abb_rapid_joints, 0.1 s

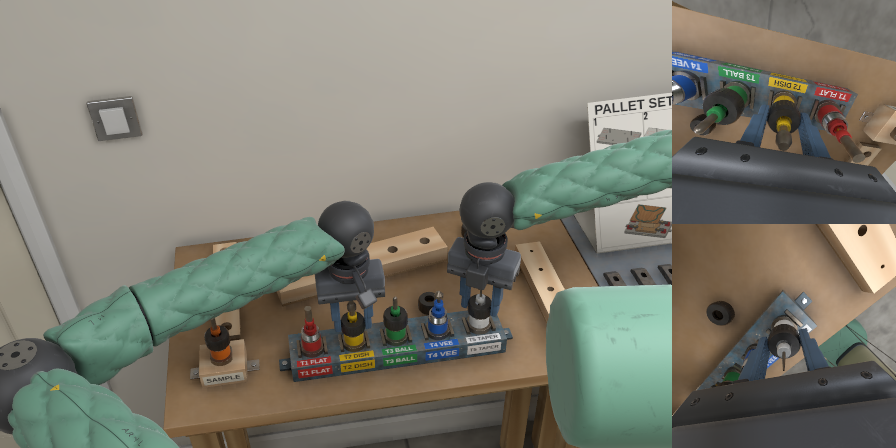R joints 105 45 -113 121 -88 74 -62, 654 -153 91, 0 0 -100, -71 -70 0, 42. L joints 88 37 -92 112 -93 87 62, 699 67 90, 0 0 -100, 23 97 0, 42. Torso joints 615. Base. Camera -167 324 1041, 75 -21 -63, -32 -95 -7
T_ROB_R: MoveAbsJ [105.0,45.2,-112.5,120.7,-87.6,74.4,-61.6], vmax, fine, tool0;
T_ROB_R: g_MoveTo 41.6;
T_ROB_L: MoveAbsJ [88.3,37.2,-92.5,112.1,-93.2,87.1,62.0], vmax, fine, tool0;
T_ROB_L: g_MoveTo 41.6;
Set_torso [615.3];
Set_base [0.0,0.0,0.0];

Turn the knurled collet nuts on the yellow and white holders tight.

T_ROB_R: MoveAbsJ [104.9,45.0,-112.5,120.6,-87.6,74.4,-37.5], vmax, fine, tool0;
T_ROB_R: g_MoveTo 31.6;
T_ROB_L: MoveAbsJ [88.4,37.2,-92.7,112.0,-93.1,86.9,38.0], vmax, fine, tool0;
T_ROB_L: g_MoveTo 31.5;
Set_torso [616.2];
